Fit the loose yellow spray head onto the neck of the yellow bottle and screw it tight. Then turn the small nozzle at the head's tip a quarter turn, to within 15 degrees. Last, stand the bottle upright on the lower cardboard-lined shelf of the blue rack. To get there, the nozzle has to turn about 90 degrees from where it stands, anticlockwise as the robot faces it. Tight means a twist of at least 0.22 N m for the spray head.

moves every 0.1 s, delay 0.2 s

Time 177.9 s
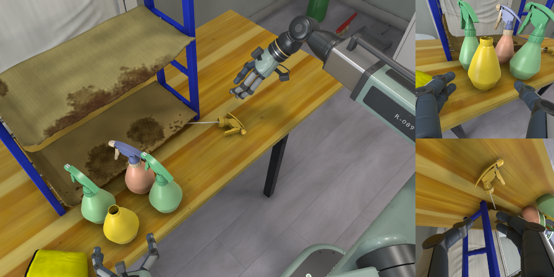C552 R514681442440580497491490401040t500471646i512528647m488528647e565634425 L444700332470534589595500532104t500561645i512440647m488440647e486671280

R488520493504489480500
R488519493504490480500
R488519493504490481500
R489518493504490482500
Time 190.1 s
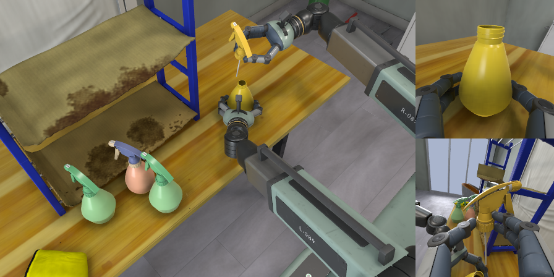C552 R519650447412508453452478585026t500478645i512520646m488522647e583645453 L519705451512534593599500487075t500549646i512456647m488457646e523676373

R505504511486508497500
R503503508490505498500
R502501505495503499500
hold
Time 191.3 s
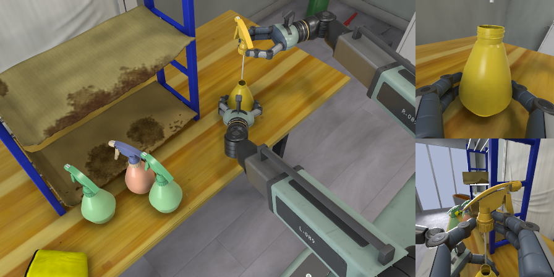C552 R521652452408502462462497592026t500478645i512520646m488522647e587649452 L519705451512534593599500487075t500549646i512456647m488457646e523676373

R500501499
R500505499
R501513498
R501521499501500500500
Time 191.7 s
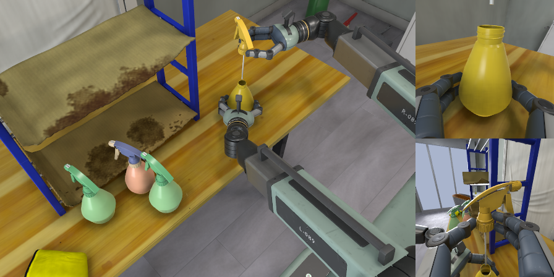C552 R521652451408502462462497592026t500478645i512520646m488522647e587650452 L519704451512534593599500487075t500549646i512456647m488457646e523676373

R501531499
R501538500
R500542500
R500543500
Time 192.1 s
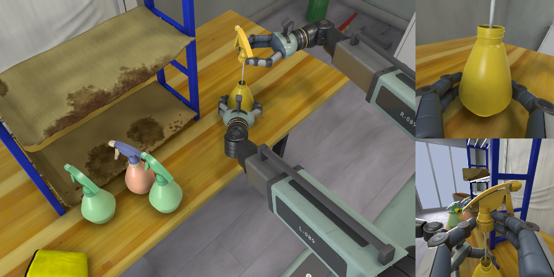C552 R521662451408502462462496592026t500478645i512520646m488522647e587657451 L519704451512534593599500487075t500549646i512456647m488457646e523676373

R500539500
R500532500
R500522500
R500514500
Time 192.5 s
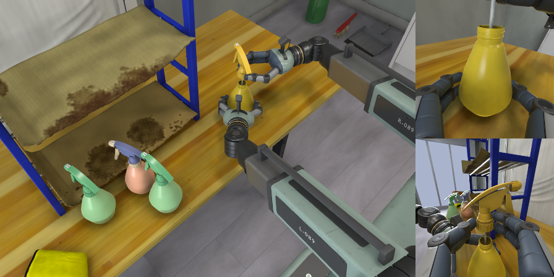C552 R521676451408502462462496592026t500478645i512520646m488522647e587669452 L519704451512534593599500487075t500549646i512456647m488457646e523676373

Lt500486499i500510499m500510499
hold
hold
R500499499
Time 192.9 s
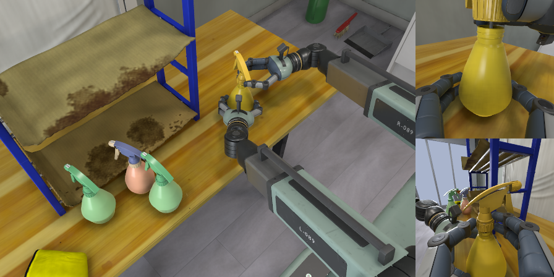C552 R521679452408502462462496592026t500478645i512520646m488522647e587672452 L519704451512534593599500487074t500548645i512456646m488457646e523676373

hold
hold
R500500500
R500501500500500501500
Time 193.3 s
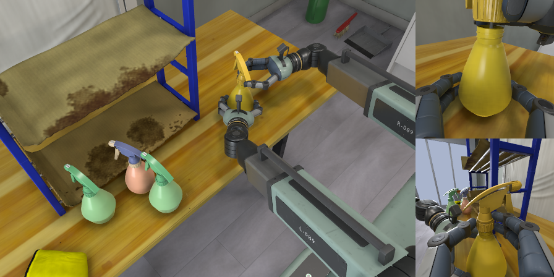C552 R521679451408502462462496592026t500478645i512520646m488522647e587672452 L519704451512534593599500487074t500548645i512456646m488457646e523676373

R500503500
R500505500
R500507500
R500507500500502500500
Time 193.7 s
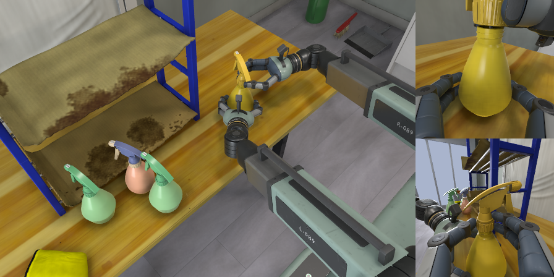C552 R521680451408501462462496592026t500478645i512520646m488522647e587673452 L519704451512534593599500487074t500548645i512456646m488457646e523676373

R501505499500507500500
R501502498500512500500
R501499497500513500500
R501499497500512500500
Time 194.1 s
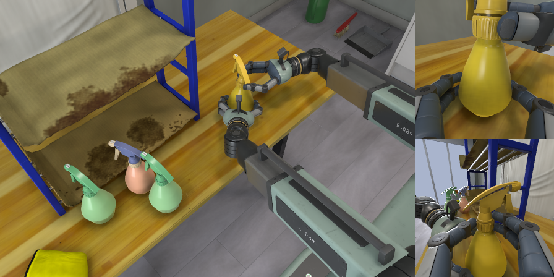C552 R521683452406501466466496594026t500478645i512520647m488522647e588675451 L519705451512534593599500487074t500548645i512456646m488457646e523676373

hold
hold
hold
hold
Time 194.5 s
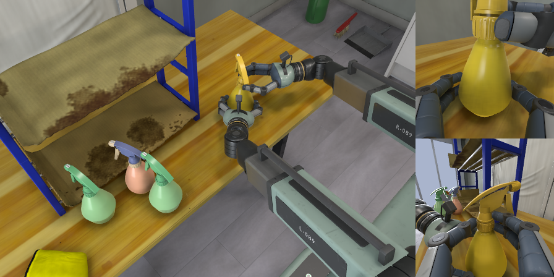C552 R521683451402501478478496597026t500479645i512520647m488522647e590675443 L519704451512534593599500487074t500548645i512456646m488457646e523676373

hold
hold
hold
hold
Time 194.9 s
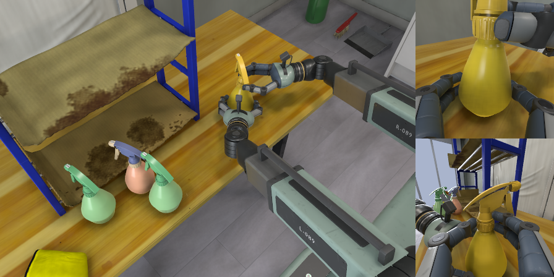C552 R521683451402501478478496597026t500479645i512520647m488522647e590675442 L519704451512534593599500487074t500548645i512456646m488457646e523676373

hold
hold
hold
hold
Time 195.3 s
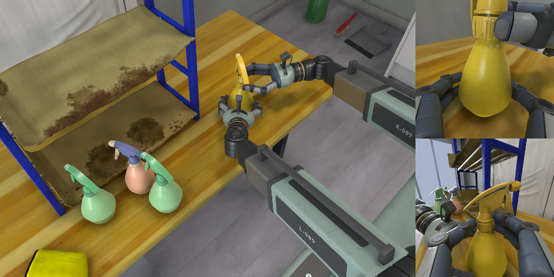C552 R521683451402501478478496597026t500479645i512520647m488522647e590675442 L519704451512534593599500487074t500548645i512456646m488457646e523676373

hold
hold
hold
hold
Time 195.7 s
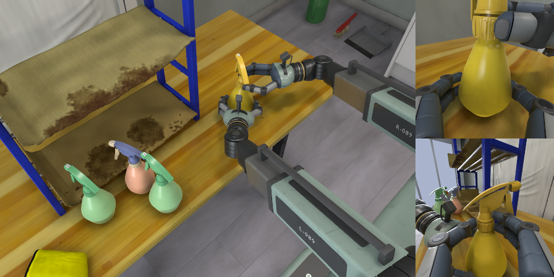C552 R521683451402501478478496597026t500479645i512520647m488522647e590675442 L519704451512534593599500487074t500548645i512456646m488457646e523676373

hold
hold
hold
hold
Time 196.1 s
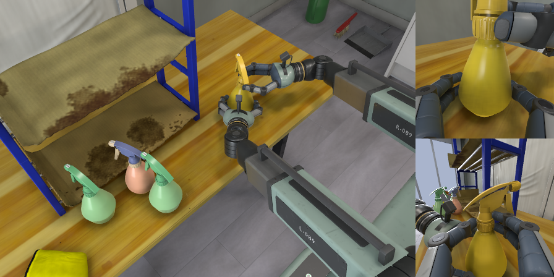C552 R521683451402501478478496597026t500479645i512520647m488522647e590675442 L519704451512534593599500487074t500548645i512456646m488457646e523676373

hold
hold
hold
hold
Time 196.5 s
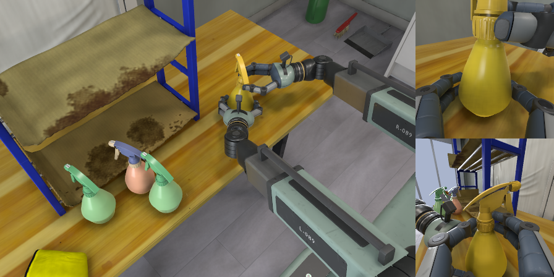C552 R521683451402501478478496597026t500479645i512520647m488522647e590675442 L519704451512534593599500487074t500548645i512456646m488457646e523676373

hold
hold
hold
hold
